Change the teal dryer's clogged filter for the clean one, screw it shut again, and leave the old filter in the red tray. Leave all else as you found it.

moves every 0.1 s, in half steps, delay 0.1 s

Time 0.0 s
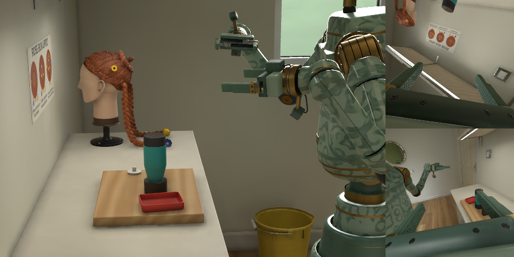C514 R536562748490507401401493510110e590611812 L524565607413507549452512413110e618614594

hold
B502501502
B506504508
B512508517
R498500497 L498502497 B519512525
B524515532
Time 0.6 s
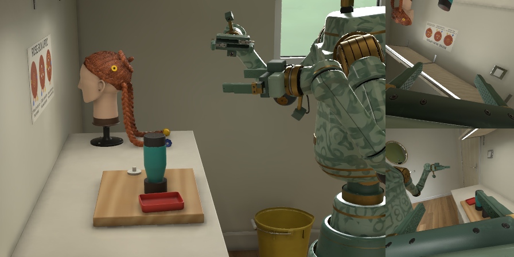C514 R529562742494507400400493505110e580611807 L524564600411507545456512411110e618614591

B527518536
B528519539
B528520539
B528519538
B526517534
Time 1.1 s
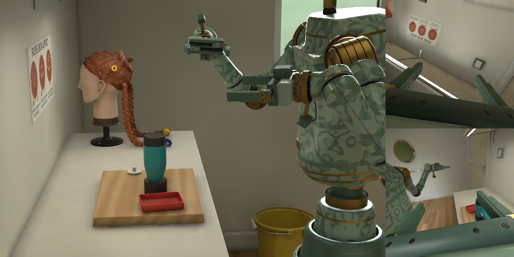C514 R509562718508507401401493491110e551611790 L524565577406507533468512406110e618614581

B521514529
B516511522
B510507514
hold
hold
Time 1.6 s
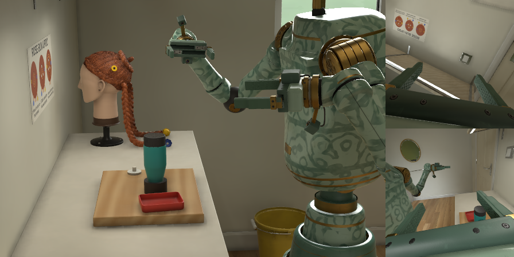C514 R500562705515508401401493484110e538611780 L525565565404508526475512404110e619614576

hold
hold
hold
hold
hold
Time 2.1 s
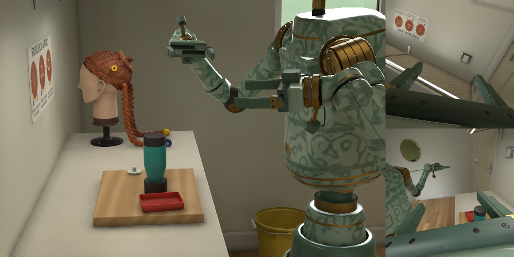C514 R501562706515507401401493485110e538611781 L525565566404507526475512404110e619614576

L486512511500506500500
L464526522499512498500
L445538533496520498500
L435542546494526499496
L428544558491530502500
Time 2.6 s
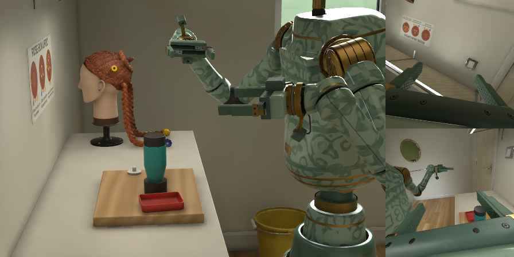C514 R501562706515507401401493485110e538611781 L515572573408509539462511408106e614614574

L428540568490532503500
L430536577487532502500
L433530584484534502497e435490479
L438524591481536504500
L441520596480536507500
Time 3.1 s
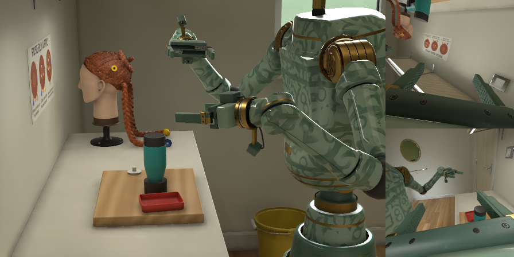C514 R501562706515507401401493485110e538611781 L496581594424513564436499423103e598611569

L447518599479536508500
L453514602476538508497
L460512604474538509500e408478501
L466512605473540510500e407480512
L471512609471540511500
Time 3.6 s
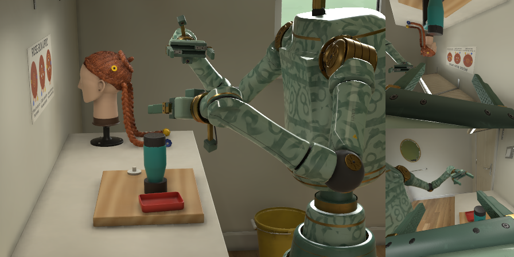C514 R501562706515507401401493485110e538611781 L484585621448523582415479452100e575606568

L477510607470540513496
L485512604468542514500
L490512597465542513500
L494514589464540515500
L496516582464538515497
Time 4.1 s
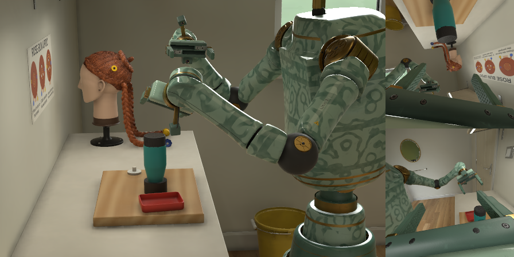C514 R501562706515507401401493485110e538611781 L480589647476544587408460495096e552596574

L499518573464538515500
L502520563462538516500
L502520550462538516500
L503522540462536516500
L503522530462534516500
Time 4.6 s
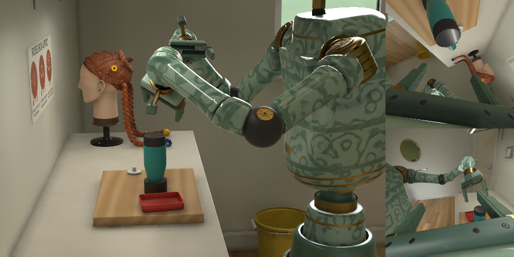C514 R501562706515507401401493485110e538611781 L480594663497569572421454541093e536583583

L501522522461534514496
L497520512461532514500
L495518504461530514500
L494516495462530513500
L490512487462530513500
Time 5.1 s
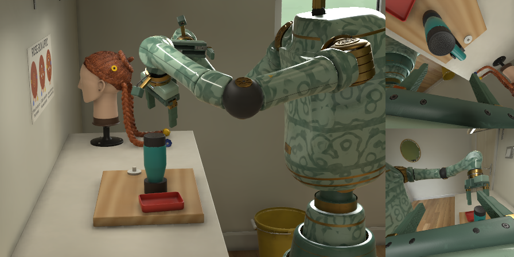C514 R501562706515507401401493485110e538611781 L479600666503590543444466576089e527568592

L490508480461528511500
L488506474461526511497e483454530
L485502469463526510500
L485500466465524506500
L487496470471520504500
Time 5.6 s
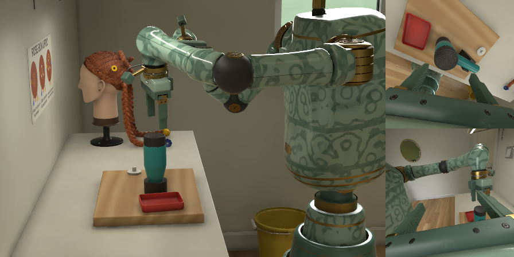C514 R501562706515507401401493485110e538611780 L475602659501599510468491594086e523556599

L491496477478514504500
L496498488487508502500
L499498496
L500498500500500500500
hold
